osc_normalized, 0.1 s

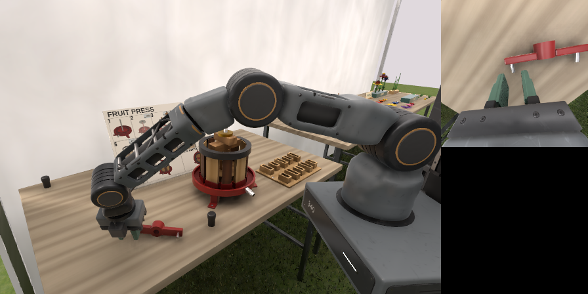R 642 -75 48, -2 -34 -94, -100 7 0, 27. Base. Camera 466 446 500, -9 -92 -38, -100 9 3

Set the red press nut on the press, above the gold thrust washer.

[0.000, -0.014, -0.047, 0.000, 0.000, -0.007, 0.43, 0.000, 0.000, 0.000]
